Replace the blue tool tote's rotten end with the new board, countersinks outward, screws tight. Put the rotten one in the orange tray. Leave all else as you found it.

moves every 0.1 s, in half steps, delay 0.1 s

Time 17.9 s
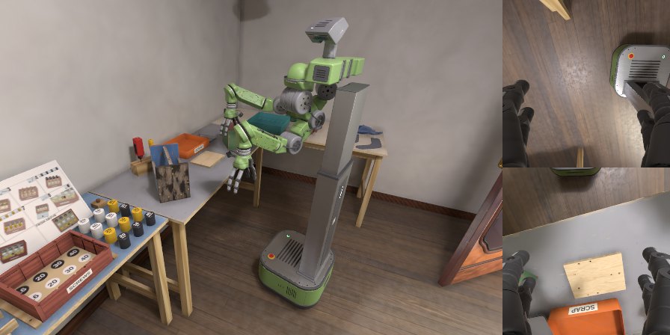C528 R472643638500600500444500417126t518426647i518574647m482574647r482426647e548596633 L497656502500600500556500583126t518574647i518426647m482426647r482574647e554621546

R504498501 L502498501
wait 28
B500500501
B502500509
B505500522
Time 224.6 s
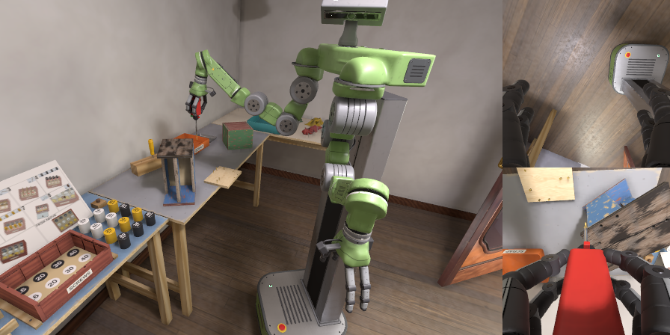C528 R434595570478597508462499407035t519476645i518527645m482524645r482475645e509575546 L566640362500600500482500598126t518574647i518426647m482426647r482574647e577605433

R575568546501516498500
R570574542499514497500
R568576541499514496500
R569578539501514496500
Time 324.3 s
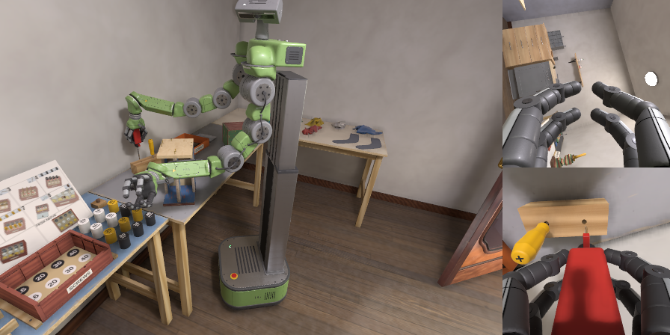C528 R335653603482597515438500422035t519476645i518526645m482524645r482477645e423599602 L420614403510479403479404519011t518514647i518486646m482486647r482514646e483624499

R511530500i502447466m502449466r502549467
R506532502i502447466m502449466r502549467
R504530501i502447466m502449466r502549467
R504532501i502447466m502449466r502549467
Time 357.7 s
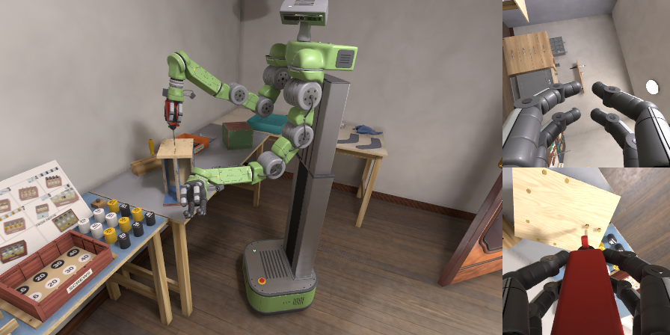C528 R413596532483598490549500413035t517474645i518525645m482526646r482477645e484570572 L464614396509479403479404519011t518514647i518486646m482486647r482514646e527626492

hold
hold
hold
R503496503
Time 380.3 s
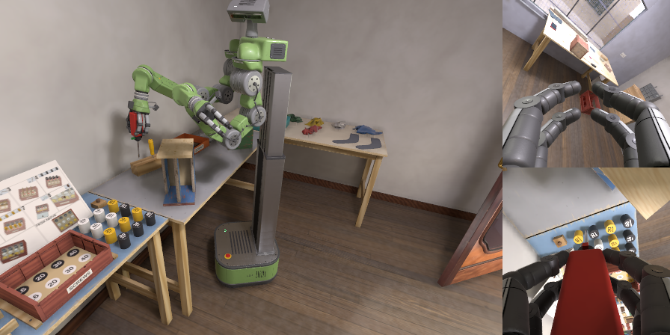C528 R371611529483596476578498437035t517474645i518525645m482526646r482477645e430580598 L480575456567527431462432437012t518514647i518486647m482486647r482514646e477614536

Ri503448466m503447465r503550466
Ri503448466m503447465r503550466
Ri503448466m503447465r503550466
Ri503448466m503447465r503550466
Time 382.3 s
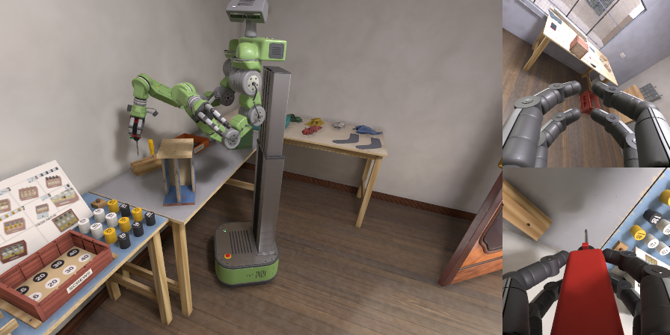C528 R356624561475597491520497402035t517474645i518525645m482526646r482477645e427593611 L479575457567527431462432437012t518514647i518486647m482486647r482514646e477614536

R474522561501540498500i503448466m503447465r503550466
R474520561501538498500i503448466m503447465r503550466
R474520561501538498500i503448466m503447465r503550466
R473522558501538498500i503448466m503447465r503550466
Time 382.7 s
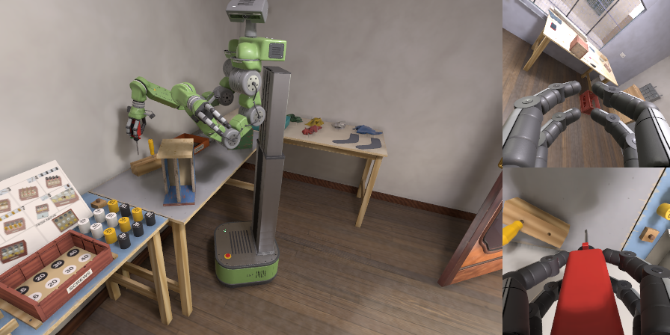C528 R349630575477597500488497401035t517474645i518525645m482526646r482477645e425595615 L479575457567527431462432437012t518514647i518486647m482486647r482514646e477614536

R472522560503538499500i503448466m503447465r503550466
R472522560503538499500i503448466m503447465r503550466
R474520561501538498500i503448466m503447465r503550466
R474522561501538498500i503448466m503447465r503550466
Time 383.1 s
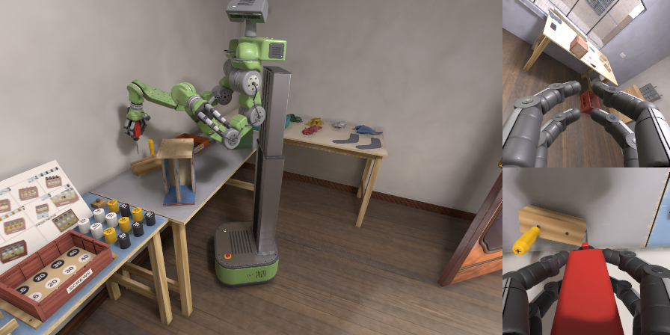C528 R342636587479598507462499408035t517474645i518525645m482526646r482477645e421596618 L479575457567527431462432437012t518514647i518486647m482486647r482514646e477614536

R474524561500538500500i503448466m503447465r503550466
R475530559500536500500i503448466m503447465r503550466
R480540544500528500500i503448466m503447465r503550466
R489548526500516500500i503448466m503447465r503550466
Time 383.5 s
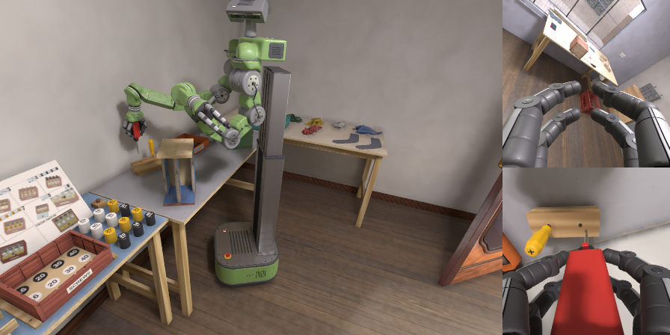C528 R337642599483598513438499422035t517474645i518525645m482526646r482477645e417596622 L479575457567527431462432437012t518514647i518486647m482486647r482514646e477614536

R498544512500508500500i503448466m503447465r503550466
R502528505t500539480i503448466m503447465r503550466
R504512501i503448466m503447465r503550466
Ri503448466m503447465r503550466
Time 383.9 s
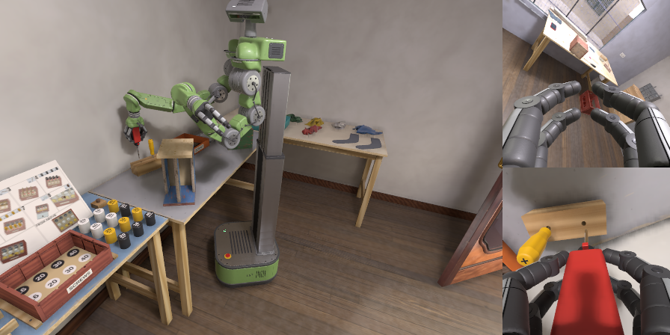C528 R335651603485598514431500427035t517474645i518525645m482526646r482477645e415598623 L479575457567526431462432437012t518514647i518486647m482486647r482514646e477614536

Ri503448466m503446465r503550466
Ri503448466m503446465r503550466
Ri503448466m503446465r503550466
Ri503448466m503446465r503550466
R506498502i503448466m503446465r503550466
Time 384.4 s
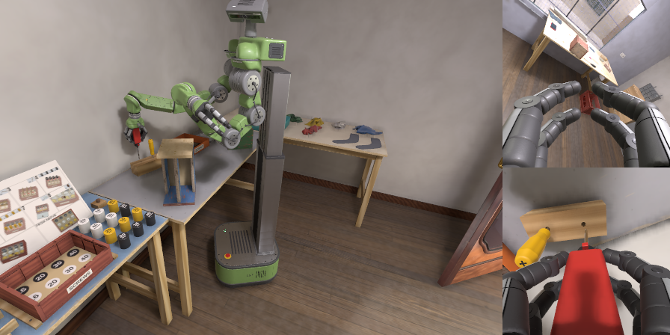C528 R335652603485598514432500427035t517474645i518525645m482526646r482477645e416599623 L479575457567526431462432437012t518514647i518486647m482486647r482514646e477614536

R510504501i503448466m503446465r503550466
R512512502i503448466m503446465r503550466
R512520502i503448466m503446465r503550466
R510526501i503448466m503446465r503550466
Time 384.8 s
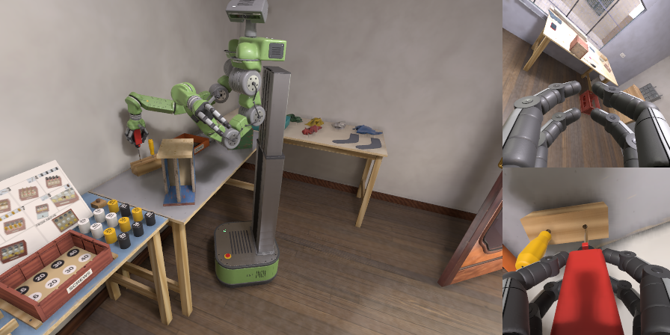C528 R336654603484598514432500427035t517474645i518525645m482526646r482477645e417600624 L479575457567526431462432437012t518514647i518486647m482486647r482514646e477614536

R506530502i503448466m503446465r503550466
R501530503i503448466m503446465r503550466
R501532503i503448466m503446465r503550466
R504530501i503448466m503446465r503550466
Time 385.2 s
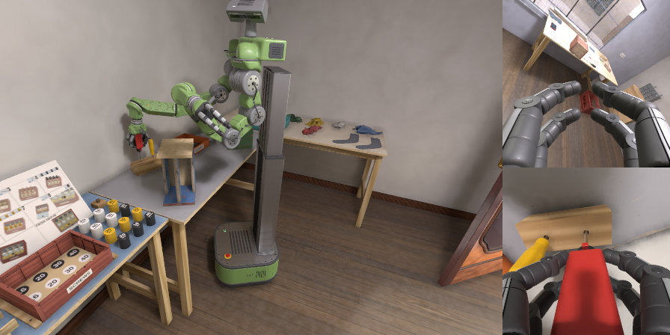C528 R337661603485598514432500427035t517474645i518525645m482526646r482477645e418602624 L479575457567526431462432437012t518514647i518486647m482486647r482514646e477614536

R504530501i503448466m503446465r503550466
R504530501i503448466m503446465r503550466
R503528503i503448466m503446465r503550466
R504524501i503448466m503446465r503550466
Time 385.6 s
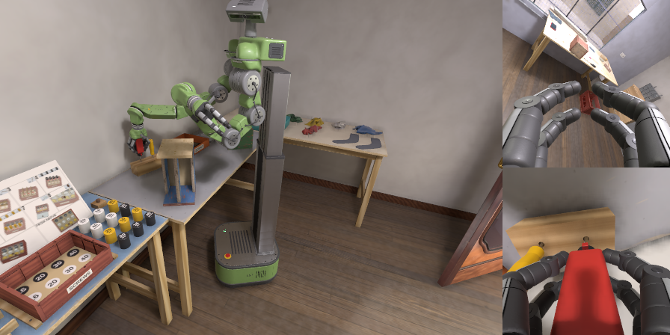C528 R337668603485598514432500427035t517474645i518525645m482526646r482477645e418604624 L479575457567526431462432437012t518514647i518486647m482486647r482514646e477614536

R504514501i503448466m503446465r503550466
R502506501i503448466m503446465r503550466
Ri503448466m503446465r503550466
Ri503448466m503446465r503550466
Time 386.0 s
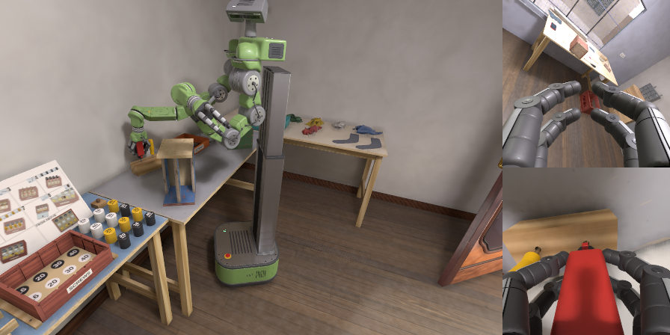C528 R337672603485598514432500427035t517474645i518525645m482526646r482477645e418604624 L479575457567526431462432437012t518514647i518486647m482486647r482514646e477614536

Ri503448466m503447465r503550466
Ri503448466m503447465r503550466
Ri503448466m503447465r503550466
Ri503448466m503447465r503550466
R504494501i503448466m503447465r503550466
Ri503448466m503447465r503550466
Ri503448466m503446465r503550466
Ri503448466m503446465r503550466
Ri503448466m503446465r503550466
R504498501t501533485i502456475m502454474r502543474
Rt500513496i501481494m501480494r501519494
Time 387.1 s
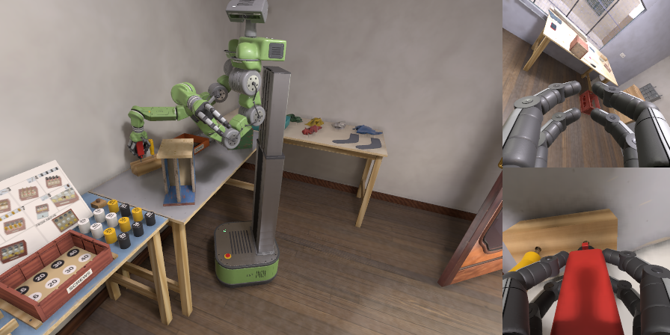C528 R337672603484598514432500427035t517474645i518525645m482526646r482477645e418604624 L479575457567526431462432437012t518514647i518486647m482486647r482514646e477614536

R504496501t500499500i500500501m500500501r500500501
R502494501t500499500i500501500m500501500r500499500
R502492501t500499500i500501500m500501500
Rt500499499i500501499m500501499r500499499
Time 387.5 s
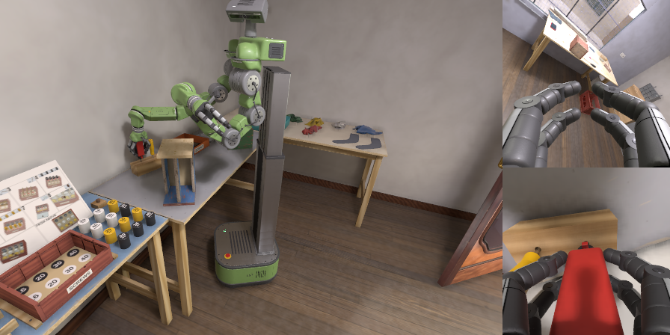C528 R337672603484598514432500427040t517471646i518527646m482529647r482474646e418604624 L479575457567526431462432437012t518514647i518486647m482486647r482514646e477614536

R504492501t500496500i500505500m500504500r500495500
R504480501t501491500i500509500m500509499r500488500
R503464503t501493501m500508500r500490501
R503442503m500504500
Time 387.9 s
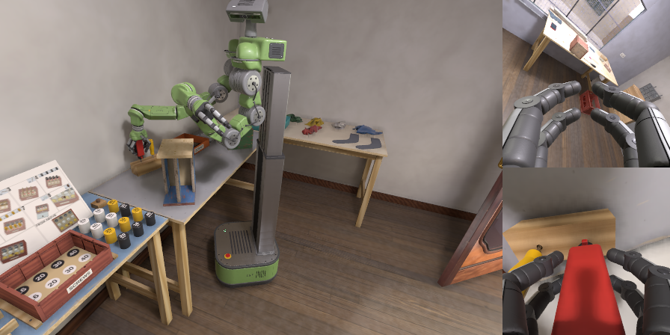C528 R337668602484598514432499427053t517465646i518533646m482535646r482467646e418604624 L479575457567526431462432437012t518514647i518486647m482486647r482514646e477614536

R503424503
R501414503t501500500
R501414503i500501501
R501428503
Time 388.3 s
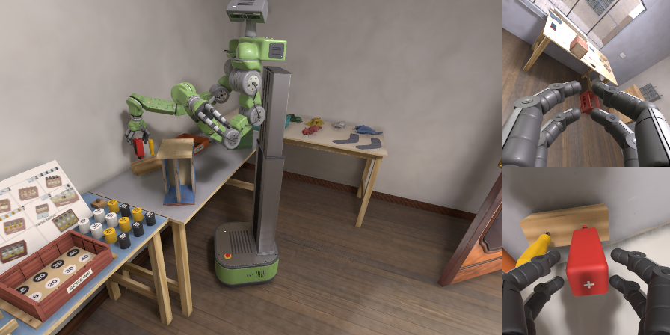C528 R337653602484598514432499427058t518463646i518536646m482537647r482463646e418602624 L479575457567526431462432437012t518514647i518486647m482486647r482514646e477614536

R501446503
R503470503
hold
hold
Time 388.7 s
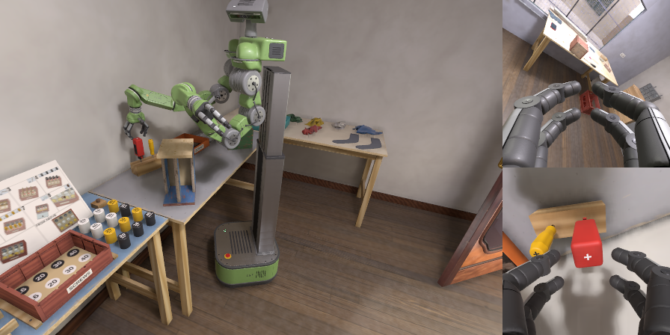C528 R337644603484598514432499427059t519463646i518537647m482537647r482463646e417598623 L479575457567526431462432437012t518514647i518486647m482486647r482514646e477614536

hold
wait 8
R502486507503500503500t500498500i500502500m500502500r500497500
R500472513507502509500e508492496 Le498502499
R500458519514506515500r500498500
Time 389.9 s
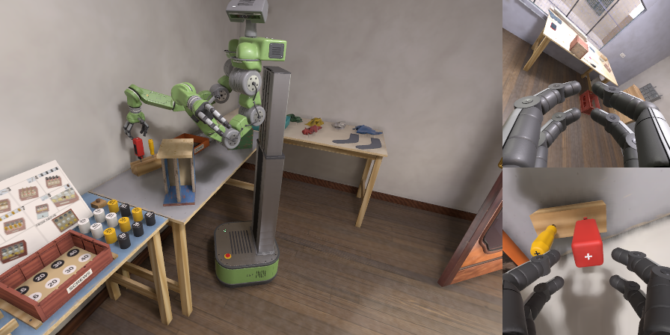C528 R337643603484598515432500427059t519463646i518538647m482537647r482463647e417598623 L479575457567526431462432437012t518514647i518486647m482486647r482514646e477614536

R501450522517508519500
R500454519515506518500
R499466515512504513500
R500482511508504507500
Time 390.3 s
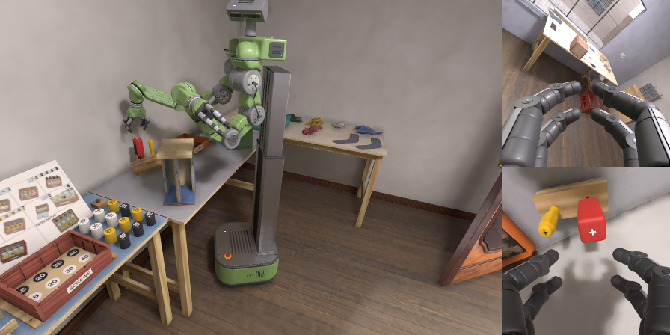C528 R336634607473593525429498430062t519461646i518539647m482539647r482461646e420597622 L479575457567526431462432437012t518514647i518486647m482486647r482514646e477614536

hold
hold
hold
hold
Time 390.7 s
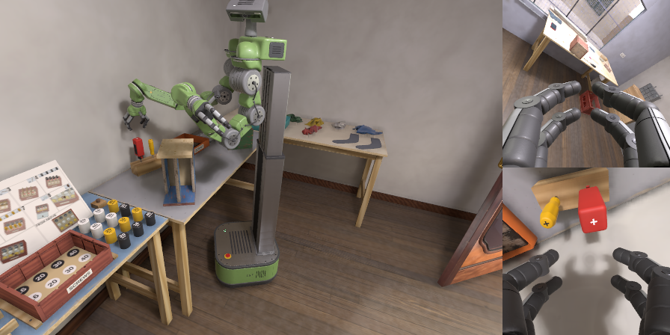C528 R336632608471591529428498431062t519461646i518539647m482539647r482461646e421597622 L479575457567526431462432437012t518514647i518486647m482486647r482514646e477614536

hold
B500501500
B500505500
B500511500
B500517500
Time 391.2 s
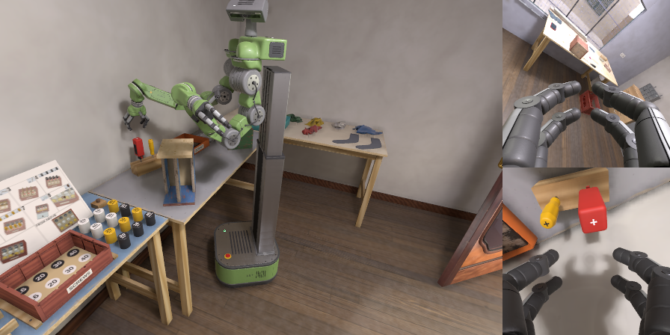C528 R336632608471591529428498431062t519461646i518539647m482539647r482461646e421597621 L479575457567526431462432437012t518514647i518486647m482486647r482514646e477614535

B500523500
B500529500
B499534499
B499539499
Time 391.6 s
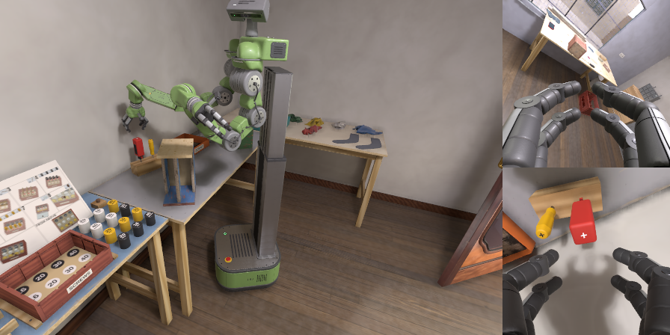C528 R337632599471591528428498431062t519461646i518539647m482539647r482461646e422597612 L480574448567526431462432437012t518514647i518486647m482486647r482514646e478614526

B499543500
B500548500
B499551500
B499555499
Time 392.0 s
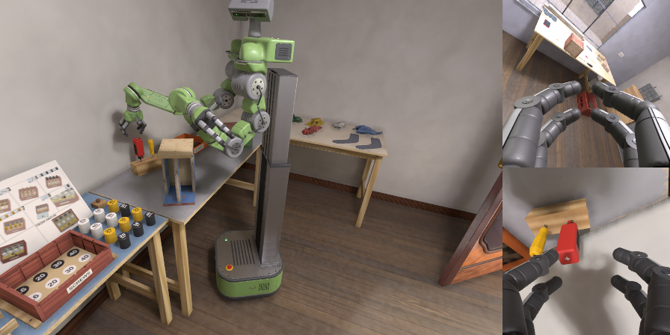C528 R341631582471591529428498431062t519461646i518539647m482539647r482461646e426597595 L484574431567526431462432437012t518514647i518486647m482486647r482514646e482614509

B499558500
B500561500
B499562500
B499563499
